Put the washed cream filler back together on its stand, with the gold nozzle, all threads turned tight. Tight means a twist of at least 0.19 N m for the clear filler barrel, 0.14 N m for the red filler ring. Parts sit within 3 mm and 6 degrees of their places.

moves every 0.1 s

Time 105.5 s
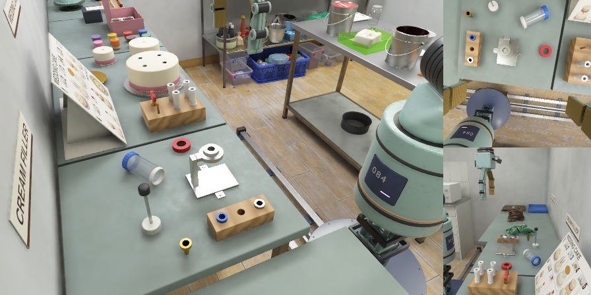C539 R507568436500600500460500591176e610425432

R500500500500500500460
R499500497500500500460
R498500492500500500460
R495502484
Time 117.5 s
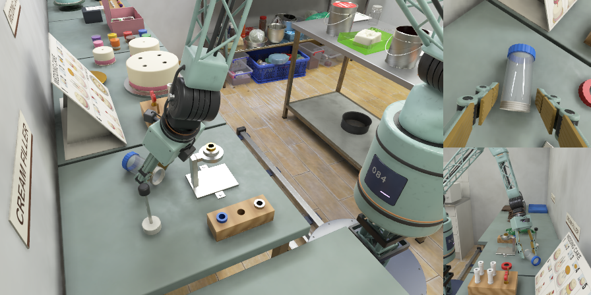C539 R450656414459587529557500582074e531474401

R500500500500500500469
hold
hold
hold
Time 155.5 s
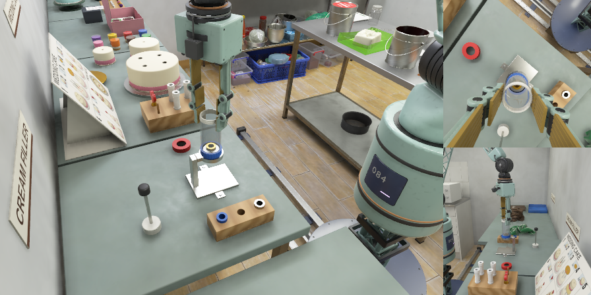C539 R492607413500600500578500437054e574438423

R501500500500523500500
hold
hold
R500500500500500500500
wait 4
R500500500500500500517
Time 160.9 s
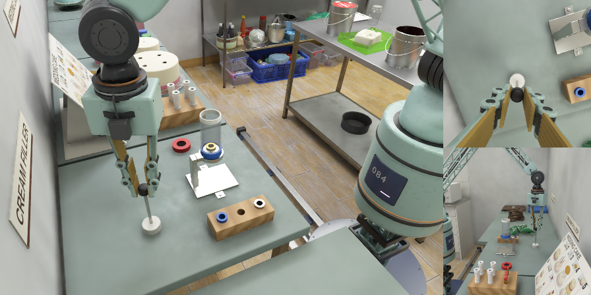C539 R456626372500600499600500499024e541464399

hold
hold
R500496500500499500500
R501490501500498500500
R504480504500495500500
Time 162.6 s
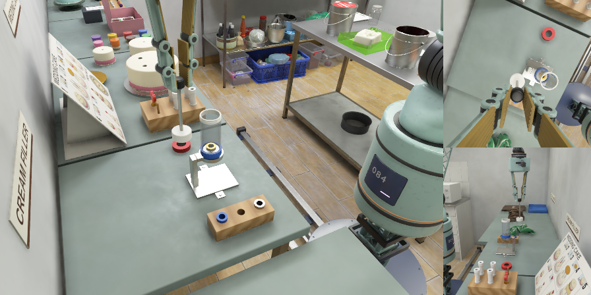C539 R478570397499600499575502566024e582435418

R521463525501482498500
R523474526501482499500
R524487527501482499500
R522501525501485499500
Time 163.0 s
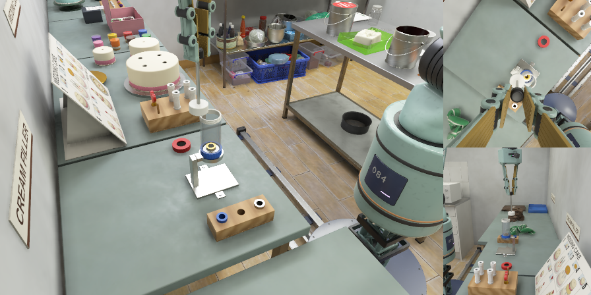C539 R487561407499600498555502583024e595430423

R518509521502488499500
R512511515502492499500
R508507508501496499500
R503504503501498499500
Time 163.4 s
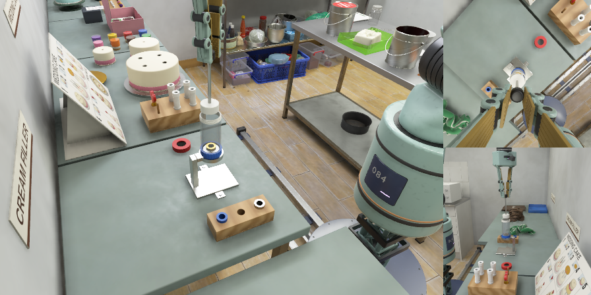C539 R492564413500600499547501588024e598428425

R501501501
hold
hold
R499503500
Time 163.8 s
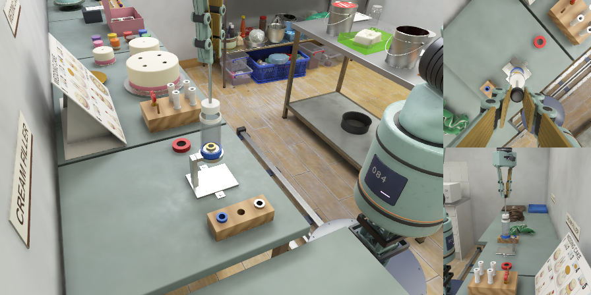C539 R492565413500600500546500589024e598428425

R499508500
R499512501
R499514500
R500520500499500500500
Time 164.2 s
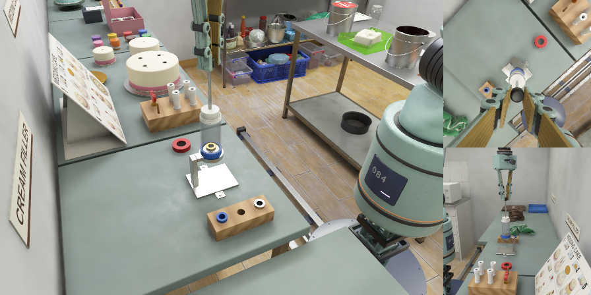C539 R492569413500600500546500589024e595429425

R500527500
R500534500
R500537500
R500537500
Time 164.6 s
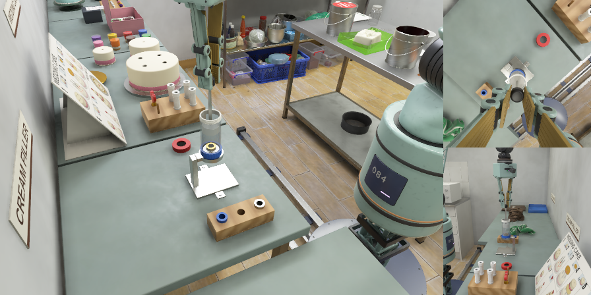C539 R492582413501600500546500589024e590431425

R500535500
R500530500
R500523500
R501516500
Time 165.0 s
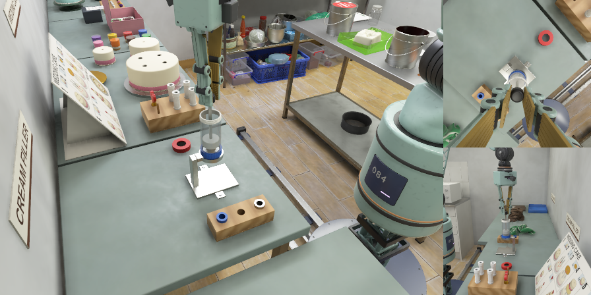C539 R492592413501600499546500589024e584434424

R501512500
hold
R500507500
R499507500500500499500
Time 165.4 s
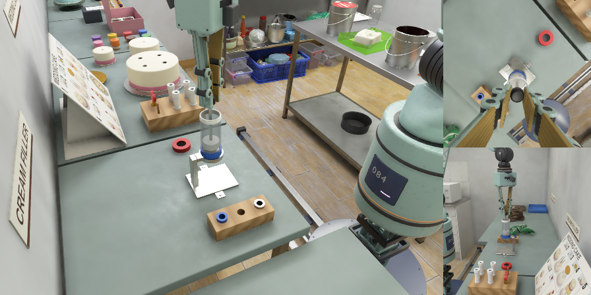C539 R492592413500600500546500589024e583434424

R500507500
hold
R500500500500500500500
R499500500
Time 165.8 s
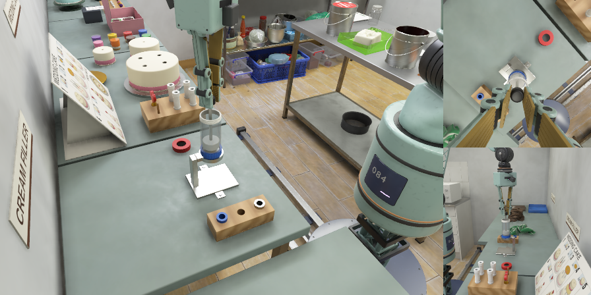C539 R492592413500600500546500589024e583434424

hold
hold
hold
R500500500500500500517
hold
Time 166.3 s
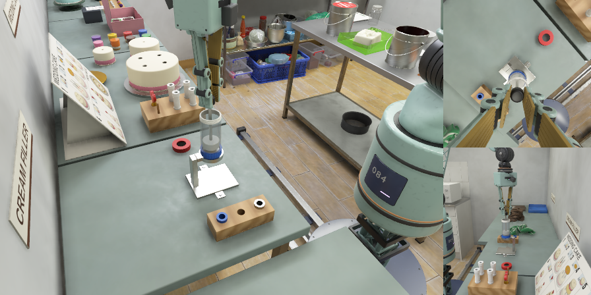C539 R492592413501600500546500589026e583434424

hold
hold
R500500500500500500536
R500498500500499500500
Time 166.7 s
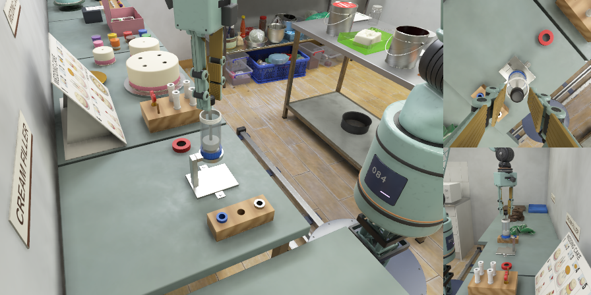C539 R492592413501600500546500589050e583434424

R501492501500497500500
R500480501500495500500
R498471504500493500500
R494470510500491500500
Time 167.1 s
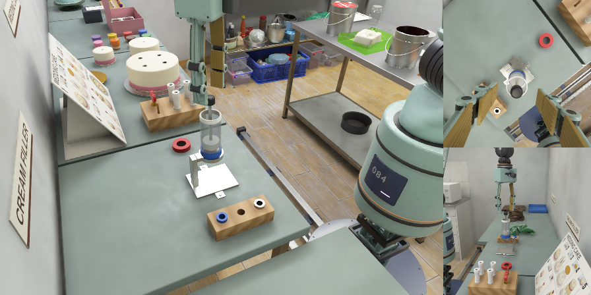C539 R492585413501600500540500592077e587432424

R488478518500490500500
R482492528500489500500
R477506534500489500500
R475519537500488500500
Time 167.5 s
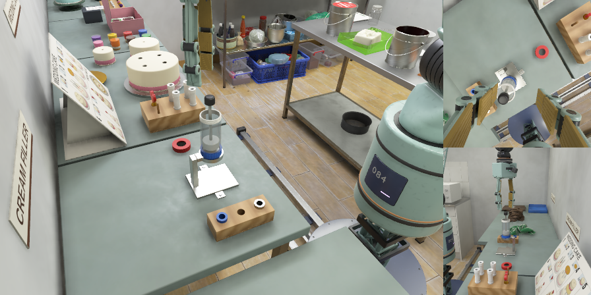C539 R485580424501600499525501597077e585433429

R477528535501488500500
R480538530501489501500
R484545525501489501500
R487550520501489501500
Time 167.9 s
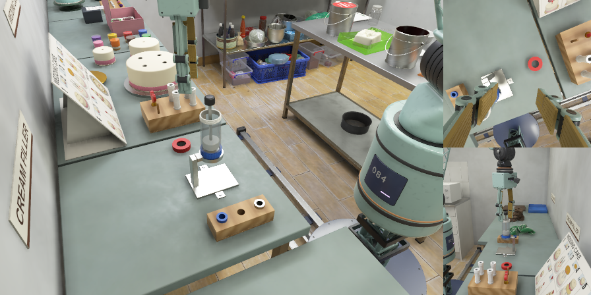C539 R477594437502600498509502600077e571440434

R489554517502489502500
R490555516502489502500
R491554515501488502500
R490555515501488502500
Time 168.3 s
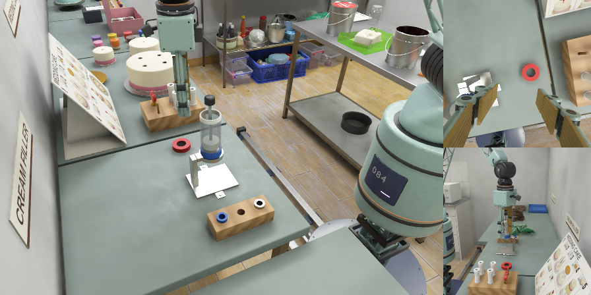C539 R472617443502600499492501600077e555449438

R490554516501488502500
R490554515501489501500
R491552514501490501500
R493545512501491502500
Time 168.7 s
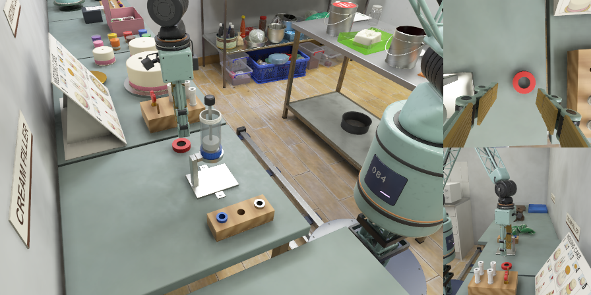C539 R468639450502600499476501597078e540462442

R494536510500493502500
R496525506500496501500
R498515503501498501500
R500505501
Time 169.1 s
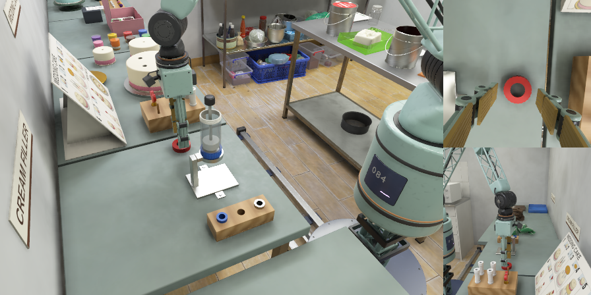C539 R467650453501600499469501595077e533469445

hold
hold
hold
R499504500
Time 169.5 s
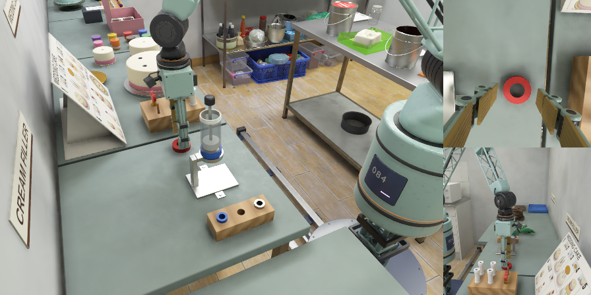C539 R466650453500600500469500595077e533469445

R499509500
R499514499
R500515499500499501500
R500513500
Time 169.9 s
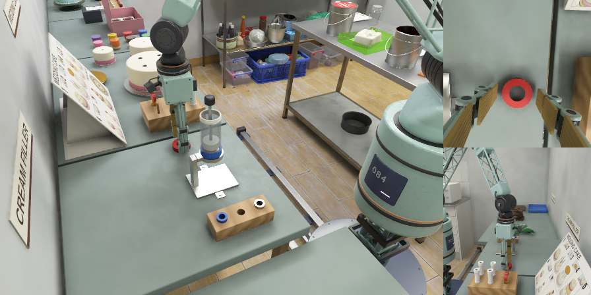C539 R466655452500600500469500595077e530472445

R500509500
hold
hold
R501499500500500500471
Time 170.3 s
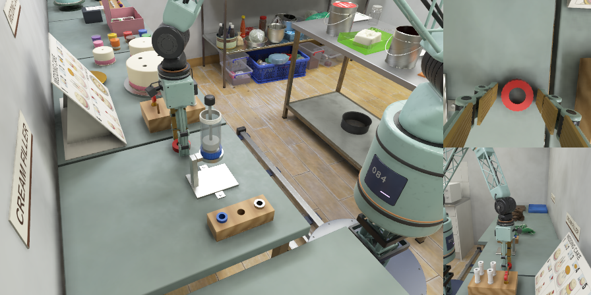C539 R466657452499600500468500595078e529473445

R500500500
hold
hold
hold
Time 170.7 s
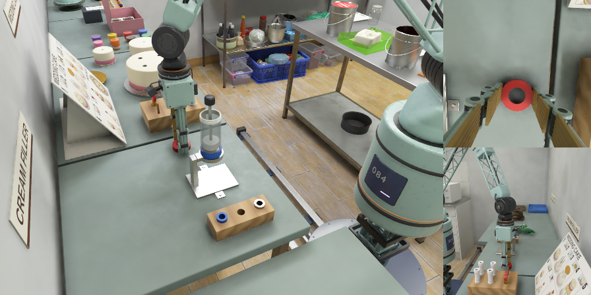C539 R466657452500600500468500595059e529473445

hold
hold
hold
R501495500
R501489499
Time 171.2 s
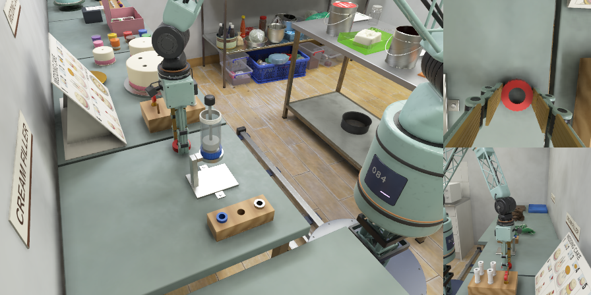C539 R466657452500600500468500595058e529472445

R502479497
R503471495
R505460494
R505452492
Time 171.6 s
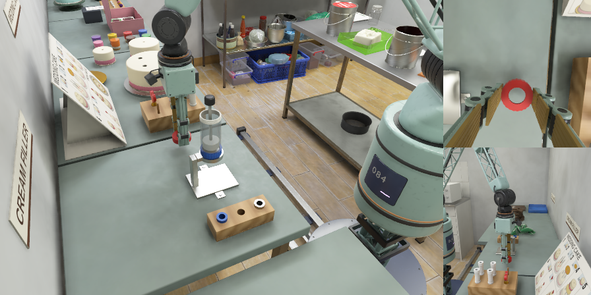C539 R468645451499600500468499595058e537464443

R506449491
R506448490
R506448490
R506448490
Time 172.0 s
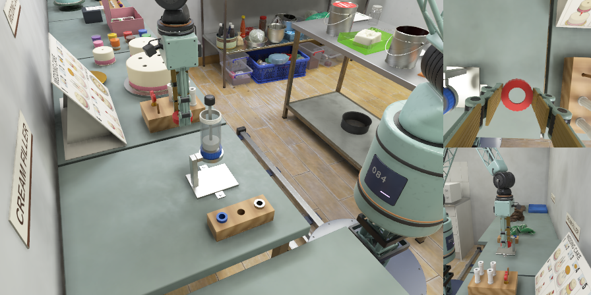C539 R470623447498600501468499595058e552452439

R507449489
R508450488
R510452484
R512454480
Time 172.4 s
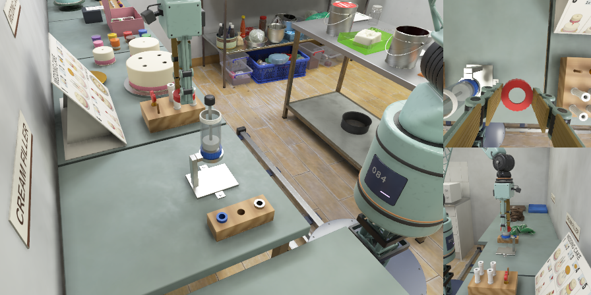C539 R474602441499600500468499595058e566443436

R515456476
R518459473
R520464469499500498500
R521470468
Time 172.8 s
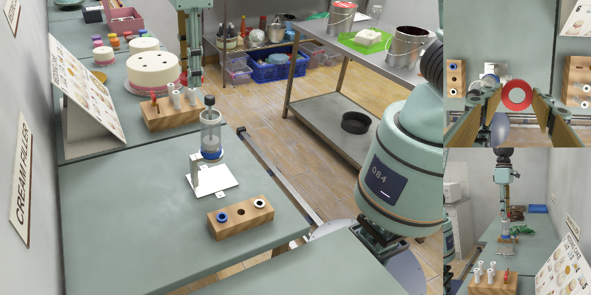C539 R481585430498600501468499595058e580435431

R521481467
R521493467
R518505471
R516510476
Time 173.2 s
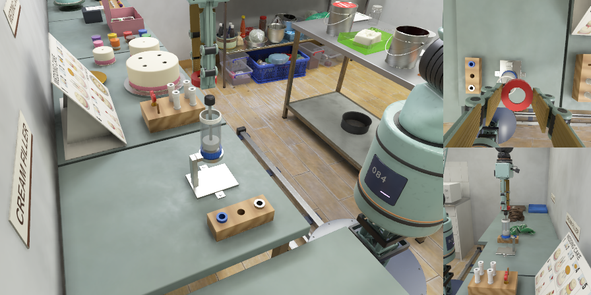C539 R489581417499600501468499595058e588432426

R510510485
R506508491
R502505497
hold
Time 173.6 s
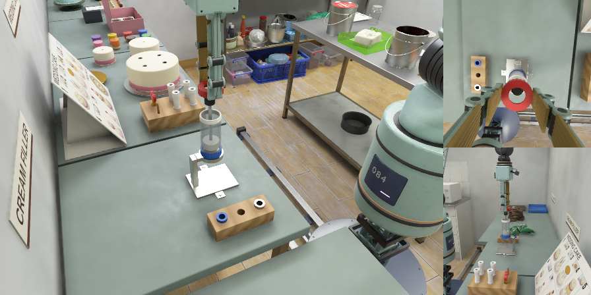C539 R492584413500600500468500595058e589432424

hold
hold
R499505499
R499512499500500501500
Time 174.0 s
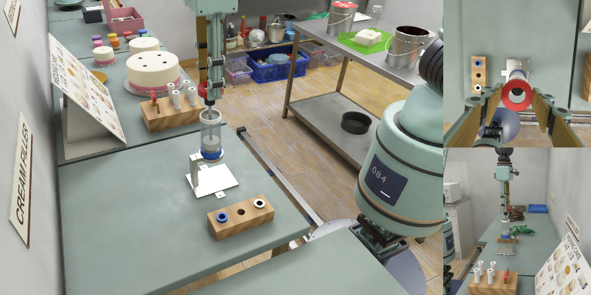C539 R492585413500600500468500595058e588432424

R498523500
R500529500
R499530500
R500525500
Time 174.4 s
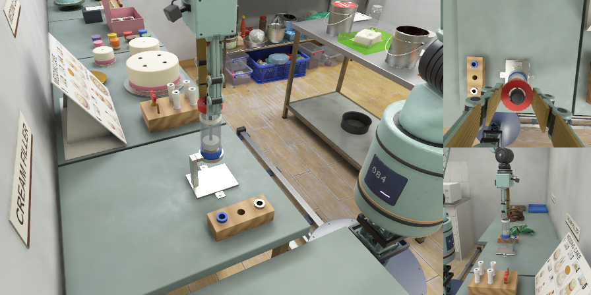C539 R492596413500600500468500595058e581435423

R501515500
R500509500
hold
hold
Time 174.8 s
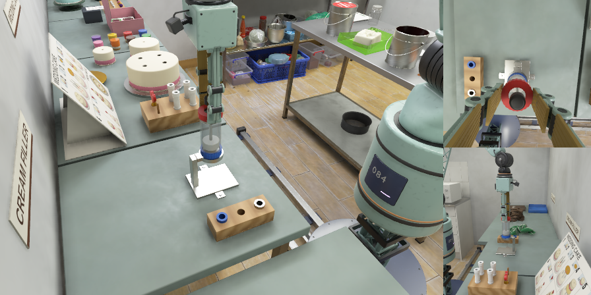C539 R492600413499600500468500595058e579436423

R500501500500517500500
R500501500500534500500
R500501500500541500500
R500501500500542500500
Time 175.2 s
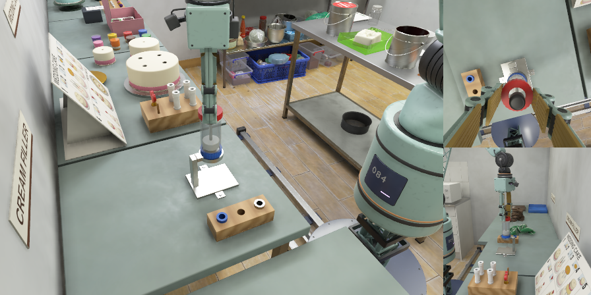C539 R492600413499600500506500600058e579436423

R500501499499542500500
R500501499499542500500
R500501499499542500500
R500501499499542501500
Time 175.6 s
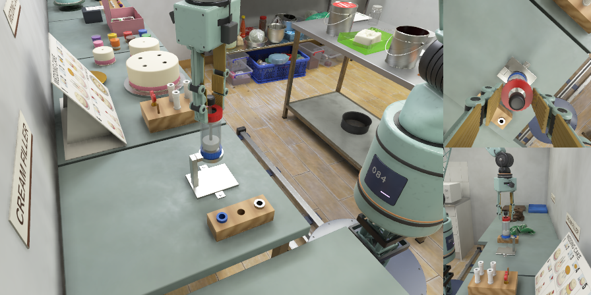C539 R492600413500600501562500579058e579436423

R500501499499542501500
R499501499499542501500
R499501499499542501500
R499501499499542501500
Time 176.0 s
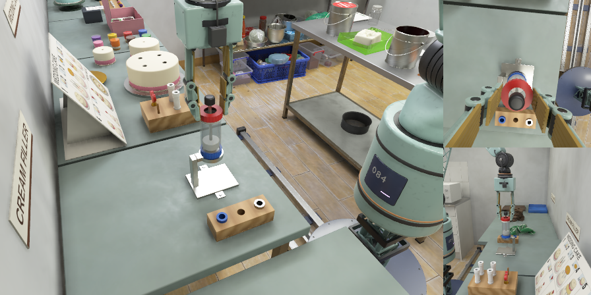C539 R492600413500600501596500529058e579436423

R499501499499542501500
R499501498499542501500
R499501498499542501500
R499501499499542502500
